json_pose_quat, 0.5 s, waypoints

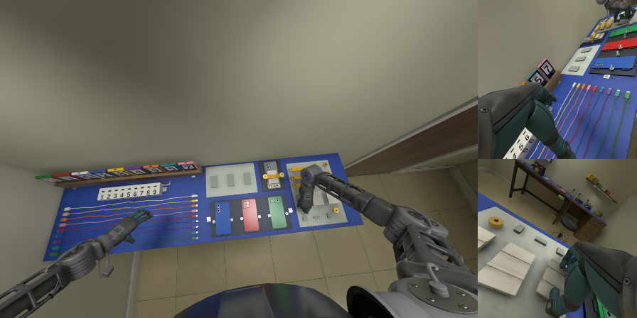R 259 -365 7, 0 -1 -100, -98 19 0, 28, tips 16 17 106, 16 76 107, 6 44 75, -10 40 66. L 251 414 155, 0 0 -100, -82 57 0, 96, tips 15 12 123, 21 -106 124, 4 -106 125, -13 -107 122. Base. Head -9 69. Camera 215 -8 908, 36 -5 -93, -15 -99 0
{"right": {"position": [0.259, -0.365, 0.007], "rotation": [0.003, 0.638, -0.770, 0.001], "gripper": 0.028, "thumb": [0.016, 0.017, 0.106], "index": [0.016, 0.076, 0.107], "middle": [0.006, 0.044, 0.075], "ring": [-0.010, 0.040, 0.066]}, "left": {"position": [0.251, 0.414, 0.155], "rotation": [0.003, 0.465, -0.885, 0.001], "gripper": 0.096, "thumb": [0.015, 0.012, 0.123], "index": [0.021, -0.106, 0.124], "middle": [0.004, -0.106, 0.125], "ring": [-0.013, -0.107, 0.122]}, "base": [0.000, 0.000, 0.000], "head": [-0.151, 1.199]}

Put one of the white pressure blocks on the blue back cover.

{"right": {"position": [0.260, -0.365, 0.005], "rotation": [0.002, 0.638, -0.770, 0.002], "gripper": 0.020, "thumb": [0.016, 0.023, 0.106], "index": [0.017, 0.070, 0.108], "middle": [0.006, 0.044, 0.074]}, "head": [-0.153, 1.199]}
